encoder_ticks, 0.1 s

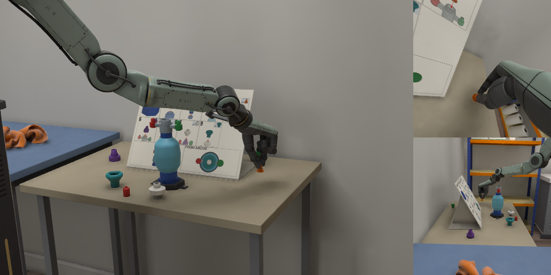R joints 48 29 49 22 -39 -32, 588 -470 836, 9 -5 -99, 88 -47 10, 0, tips 20 48 148, 22 66 150, 8 53 76, -14 50 69. Torso joints 779. Base. Camera -890 -992 1328, 87 42 -25, 42 -91 -4
2599,2383,2601,2296,1603,1679,0,20,48,148,22,66,150,8,53,76,-14,50,69,779,0,0,2048

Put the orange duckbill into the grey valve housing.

2600,2389,2583,2302,1614,1671,0,21,57,145,23,57,147,8,53,76,-14,50,68,804,0,0,2048
